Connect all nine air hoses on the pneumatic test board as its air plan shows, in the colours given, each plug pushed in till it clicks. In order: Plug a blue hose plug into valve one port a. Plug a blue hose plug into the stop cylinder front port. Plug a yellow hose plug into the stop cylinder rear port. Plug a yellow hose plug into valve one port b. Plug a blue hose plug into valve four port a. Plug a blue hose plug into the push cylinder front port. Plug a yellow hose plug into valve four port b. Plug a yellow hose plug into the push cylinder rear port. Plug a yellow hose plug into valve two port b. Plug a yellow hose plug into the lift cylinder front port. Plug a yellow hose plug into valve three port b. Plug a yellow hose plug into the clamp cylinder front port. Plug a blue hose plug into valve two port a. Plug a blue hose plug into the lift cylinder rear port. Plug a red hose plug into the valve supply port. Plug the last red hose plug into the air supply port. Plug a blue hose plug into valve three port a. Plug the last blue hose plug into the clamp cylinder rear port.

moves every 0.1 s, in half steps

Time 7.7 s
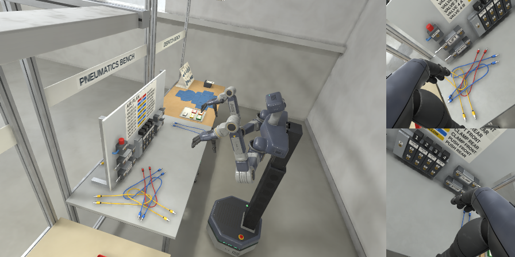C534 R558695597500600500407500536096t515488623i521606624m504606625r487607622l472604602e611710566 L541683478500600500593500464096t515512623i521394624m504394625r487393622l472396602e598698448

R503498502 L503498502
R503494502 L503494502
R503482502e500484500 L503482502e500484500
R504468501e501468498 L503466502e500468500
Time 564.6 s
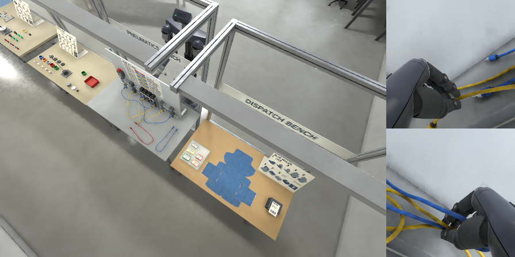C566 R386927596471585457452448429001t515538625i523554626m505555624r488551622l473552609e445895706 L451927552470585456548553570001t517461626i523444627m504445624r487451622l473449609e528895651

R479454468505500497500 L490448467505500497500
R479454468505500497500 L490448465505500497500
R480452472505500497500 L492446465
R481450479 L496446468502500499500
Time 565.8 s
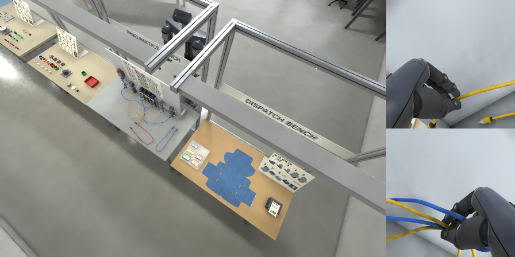C566 R374893587474588461451453427001t515538625i523554626m505556624r488551622l472552609e433897686 L456891532473588461549547573001t517461626i523444627m504445624r487451622l473449609e524897624

R488442507 L531448481
R488448507 L529446482
R492466506 L530444481
L530446481
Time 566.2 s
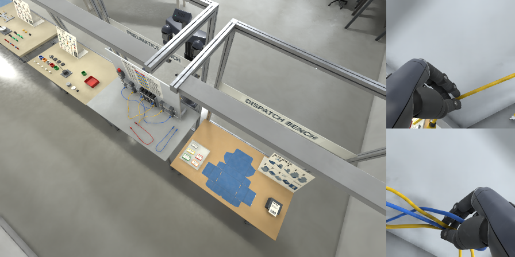C566 R372883588474588461451453427001t515538625i523554626m505555624r488551622l472552609e429897681 L462880528473588461549547573001t517461626i523444627m504445624r487451622l473449609e524896616

L531446481
L529450482
L517468490
L507488498
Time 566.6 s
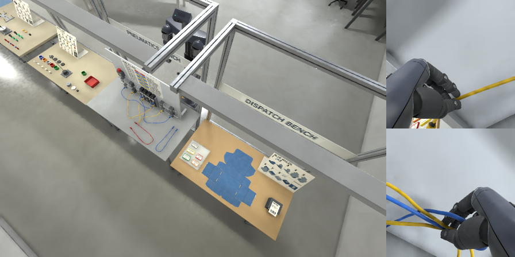C566 R372882588474588461451453427001t515538625i523554626m505555624r488551622l472552609e429897681 L467870524473588461549547573001t517461626i523444627m504445624r487451622l473449609e525893607

hold
hold
hold
hold
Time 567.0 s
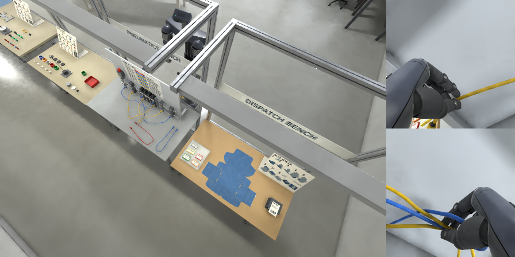C566 R371883588474588461451453427001t515538625i523554626m505555624r488551622l472552609e429897681 L467870524473588461549547573001t517461626i523444627m504445624r487451622l473449609e525893607

hold
hold
hold
R486502513 L516492494
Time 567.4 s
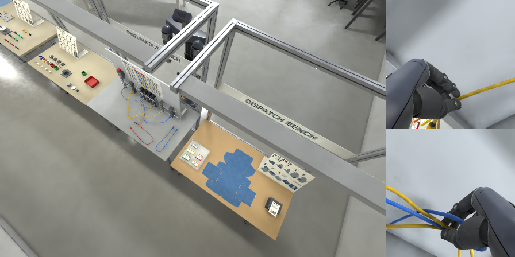C566 R372883588474588461451453427001t515538625i523554626m505555624r488551622l472552609e429897681 L467870524473588461549547573001t517461626i523444627m504445624r487451622l473449609e525893607

R473508524 L531484485
R468510531 L537480482
R468510529 L535482484
R468508529 L535482484
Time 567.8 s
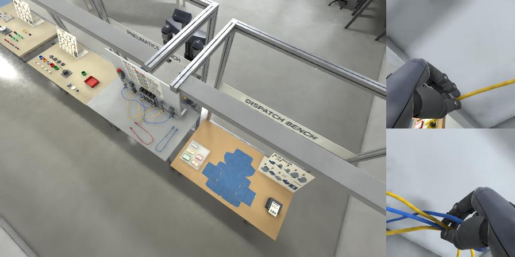C566 R365885593474588461451453427001t515538625i523554626m505555624r488551622l472552609e429897683 L474867520473588461549547573001t517461626i523444627m504445624r487451622l473449609e526892603

R468510529 L535482484
R468510529 L535482484
R469510527 L535482482
R469510527 L535482482
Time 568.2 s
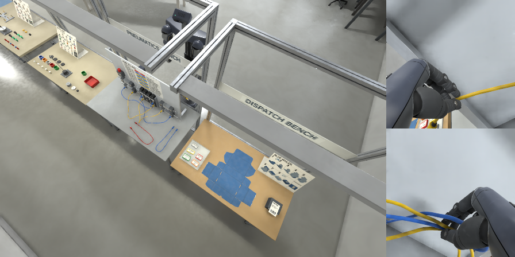C566 R358887599474588461451453427001t515538625i523554626m505555624r488551622l472552609e429897683 L482863516473588461549547573001t517460626i523444627m504445624r487451622l473449609e528890599

R468508529 L535482484
R468508529 L537482484
R470508528 L535482484
R483506518 L535482484
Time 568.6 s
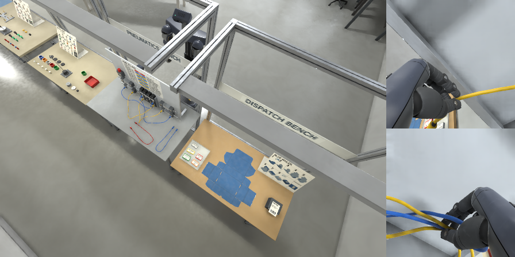C566 R352889604474588461451453427001t515538625i523554626m505555624r488551622l472552609e429897683 L488860512473588461549547573001t517460626i523444627m504445624r487451622l473449609e531887595

L532482485
R500498502 L520488493
hold
L501498502
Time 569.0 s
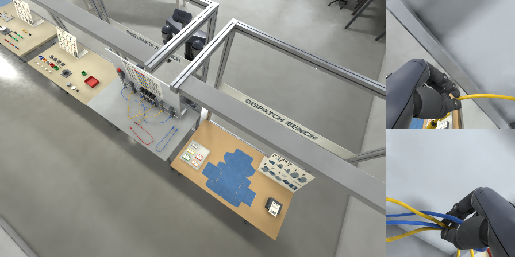C566 R350890605474588461451453427001t515538625i523554626m505555624r488551622l472552609e429897683 L494858509473588461549547573001t517460626i523444627m504445624r487451622l473449609e532886593

Lt501475490
hold
hold
L499498504
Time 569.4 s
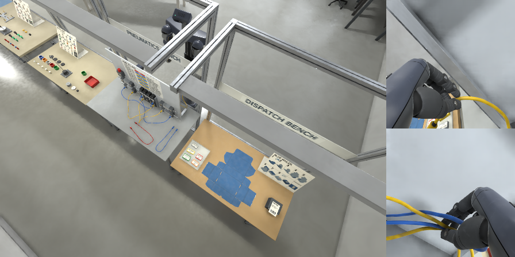C566 R350890605474588461451453427001t515538625i523554626m505555624r488551622l472552609e429897683 L494858509473588461549547573001t517460626i523444627m504445624r487451622l473449609e532886593

hold
hold
hold
hold
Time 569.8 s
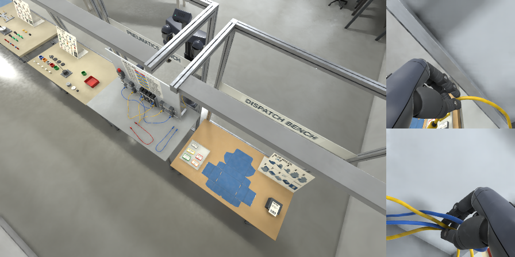C566 R350890605474588461451453427001t515538625i523554626m505555624r488551622l472552609e429897683 L493858509473588461549547573001t517460626i523444627m504445624r487451622l473449609e532886593

hold
hold
hold
R519476507498500501500t503529488i497485494m500496499 L489490526498500501500t501471487i497518493
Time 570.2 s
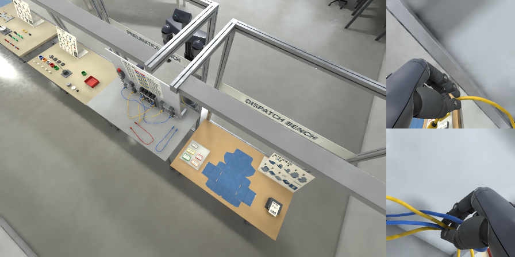C566 R350890605474588461451453427001t515538625i523554626m505555624r488551622l472552609e429897683 L493858509473588461549547573001t517460626i523444627m504445624r487451622l473449609e532886593

R537454509495500503500t503530487i497485493 L477484550495500503500t502470487m501504499
R544444513493500504500i497484493l500499500 L475482560493500504500
R542444513493498504500t504530487r500498499 L475482560493500504500t502469486e496514526
R543446511493498504500 L473482557495500505500m500504498
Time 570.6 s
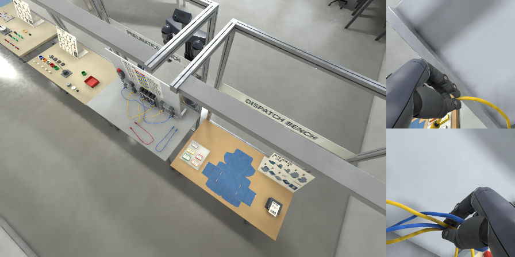C566 R357881607472586457452449429001t513539625i519554626m504556625r488551622l472552609e431897685 L489854519471586457548552571001t517460626i523445627m504445624r487451622l473449609e531889598

R541446508495500505500 L474482553495500505500
R541446508495500505500 L472484555495500505500
R541446510493500504500 L471482557493500504500
R543446511493500504500 L473482557493500504500
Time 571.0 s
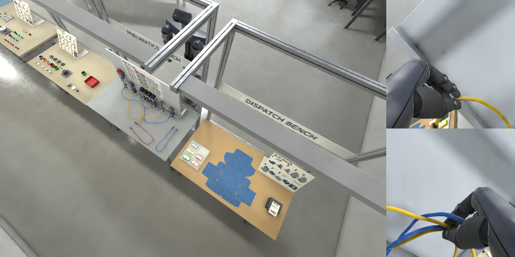C566 R367867608468582453454443432001t512539625i518554626m504556625r487550622l472551609e432897686 L482850532468582452546557568001t517460626i523444627m504445624r487451622l473449609e528892604

R543444511493500504500 L473482557495500505500
R543444511493500504500 L476482556495500505500
R541446510493500504500 L474482555493500504500
R541446508493498502500 L474484555493500504500
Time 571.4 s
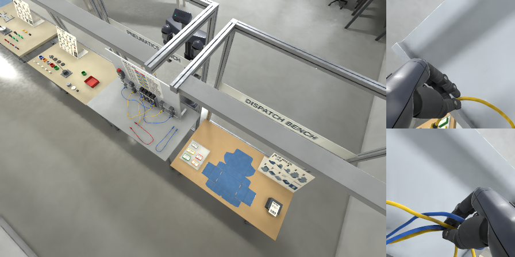C566 R376855610465578449456438435001t512539625i518554626m504556625r487550622l472551609e431897684 L476846544466578448543562565001t517460626i523444627m504445624r487451622l473449609e526894608

R543446511493498502500 L474484555495502505500
R543446511495500505500 L474484555495502503500
R537452509495500505500 L477484550495500503500
R521472505 L488490532
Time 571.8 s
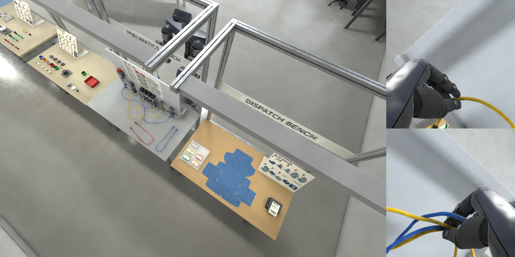C566 R384845611463575445458434437001t512539625i518554626m504556625r487550622l472551609e426896678 L471843554463575445542566563001t517460626i523444627m504445624r487451622l473449609e523895611

L497496512498500501500
R501498502
hold
hold
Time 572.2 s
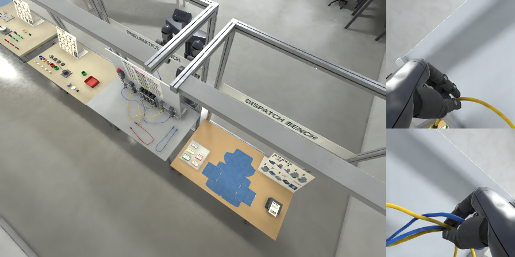C566 R386843612463575445459433438001t512539625i518554626m504556625r487550622l472551609e425896677 L470843556463574444541567562001t517460626i523444627m504445624r487451622l473449609e523895612

hold
hold
hold
hold
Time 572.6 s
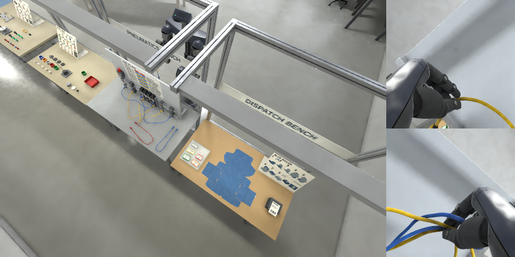C566 R386843612463575445459433438001t512540625i518554626m504556625r487550622l472551609e425896677 L470843556463574444541567562001t517460626i523444627m504445624r487451622l473449609e523895612

hold
B499502500
B495506500
B490513500
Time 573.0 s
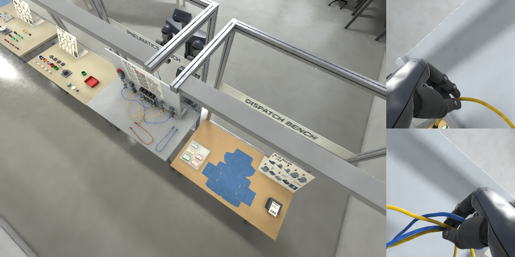C566 R386843612463575445459434438001t512540625i518554626m504556625r487550622l472551609e426896677 L470843556463574444541567562001t517460626i523444627m504445624r487451622l473449609e525895612

B485521500
B480528500
B475534500
B471539500
